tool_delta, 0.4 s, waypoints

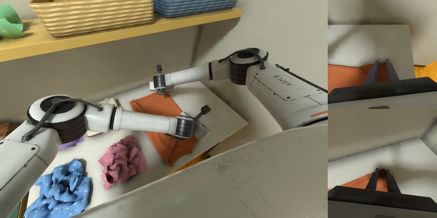R -8 502 552, 2 77 64, 100 0 -3, 26. L 187 500 288, 49 74 46, 68 0 -73, 26. Base. Head -20 52. Camera 1311, 0 79 61, 100 0 0

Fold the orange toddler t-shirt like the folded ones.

R498500502500500500500 L497499501500500500501
